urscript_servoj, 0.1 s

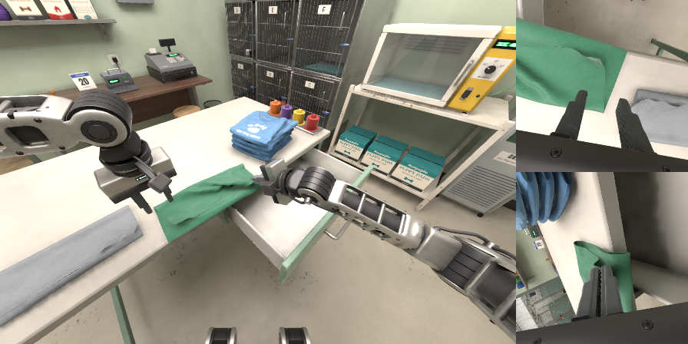R joints 40 32 -58 113 -151 51 116, 491 1 868, 61 58 -54, -40 -37 -84, 2. L joints 105 59 -103 127 90 -87 109, 363 226 927, 8 6 -100, -66 75 0, 37. Torso joints 364. Base. Head 0 43. Camera 123 0 1242, 73 0 -68, 0 -100 0
servoj([0.6940, 0.5561, -1.0144, 1.9692, -2.6272, 0.8924, 2.0211]) # right
rq_move(251) # right
servoj([1.8292, 1.0348, -1.7989, 2.2151, 1.5774, -1.5173, 1.8947]) # left
rq_move(170) # left
set_torso([0.364])
set_base([0.000, 0.000, 0.0000])
set_head([-0.0012, 0.7493])

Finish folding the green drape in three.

servoj([0.6821, 0.5596, -1.0156, 1.9741, -2.6440, 0.8849, 2.0211]) # right
rq_move(255) # right
set_base([0.000, 0.000, -0.0001])
set_head([-0.0002, 0.7475])
